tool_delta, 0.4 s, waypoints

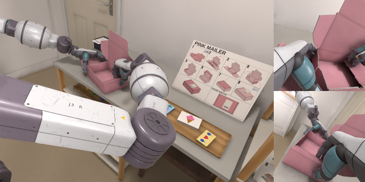R -55 576 872, -20 94 27, -57 -34 75, 38, tips 22 20 154, 30 77 154, 6 79 155. L -193 606 1012, 54 57 -61, -75 1 -66, 119, tips 21 26 144, 30 -144 145, 6 -139 150. Base. Camera 641, 5 60 80, 100 -9 0

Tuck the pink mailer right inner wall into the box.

R500500506511500500497t499502500i500500500 L500501502499500500500t499498501i500502501m501506502 B500500500
